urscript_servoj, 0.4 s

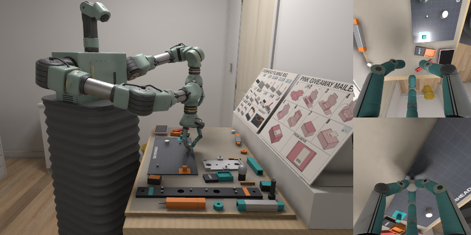R joints 76 -13 -88 72 -140 110 18, 436 174 48, -1 0 -100, -86 -51 1, 16, tips 0 -16 146, 14 7 146, -14 8 146. L joints 132 71 -126 127 -110 104 -104, 356 358 202, -1 0 -100, -54 -84 0, 36, tips 0 26 146, 22 -13 146, -23 -13 146. Torso joints 427. Base. Camera 935 -778 455, -50 83 -25, 86 52 1
servoj([1.3312, -0.2309, -1.5317, 1.2555, -2.4384, 1.9259, 0.3165]) # right
rq_move(227) # right
set_thumb([0.000, -0.016, 0.146]) # right
set_index([0.014, 0.007, 0.146]) # right
set_middle([-0.014, 0.008, 0.146]) # right
servoj([2.3100, 1.2403, -2.2020, 2.2226, -1.9158, 1.8148, -1.8080]) # left
rq_move(191) # left
set_thumb([0.000, 0.026, 0.146]) # left
set_index([0.022, -0.013, 0.146]) # left
set_middle([-0.023, -0.013, 0.146]) # left
set_torso([0.427])
set_base([0.000, 0.000, 0.0000])

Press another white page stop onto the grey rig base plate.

servoj([1.3198, -0.2299, -1.5372, 1.2495, -2.4427, 1.9141, 0.3170]) # right
rq_move(253) # right
set_thumb([0.000, -0.005, 0.140]) # right
set_index([-0.001, 0.000, 0.138]) # right
set_middle([0.000, 0.000, 0.138]) # right
set_base([0.000, 0.000, -0.0004])
